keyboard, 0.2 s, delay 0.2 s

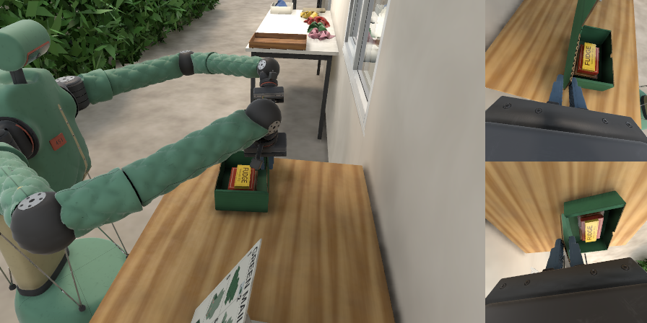R 68 546 854, 10 90 42, -99 7 8, 13. L 97 565 1196, -1 66 -75, -99 7 7, 13. Base. Camera 753, 0 53 85, 100 0 0

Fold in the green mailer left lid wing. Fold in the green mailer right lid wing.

R> a1 r1 x12 L> a1 r1 x12
